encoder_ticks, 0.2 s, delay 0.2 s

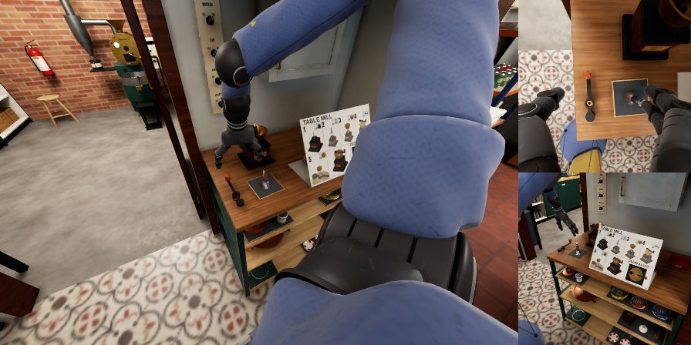R joints -18 133 19 139 -59 5 -87, 563 -420 165, 25 -16 -95, -41 -91 5, 137, tips 0 -81 176, 15 78 178, -15 78 178. Torso joints 601. Base. Head -46 40. Camera 112 -67 577, 53 -55 -65, -72 -70 0
1843,3563,2260,3626,1380,2104,1056,137,0,-81,176,15,78,178,-15,78,178,601,0,0,2048,1525,2502

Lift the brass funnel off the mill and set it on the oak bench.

1921,3509,2184,3620,1338,1925,1023,136,0,-80,176,15,79,178,-15,79,178,601,0,0,2048,1525,2502
